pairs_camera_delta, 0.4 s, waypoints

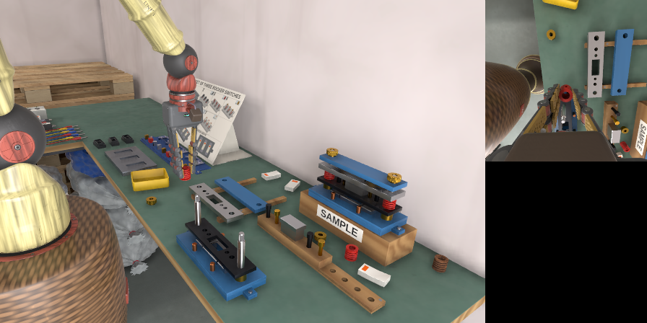R -154 15 982, -2 92 40, 84 -20 51, 27. Base. Camera 570, 2 -92 -38

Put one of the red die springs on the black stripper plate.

position x=+38 y=+17 z=-78 rotation rx=-0.8 ry=+0.1 rz=-0.2 grip=-9 | base forward=+0 left=+0 turn_left=+0.0
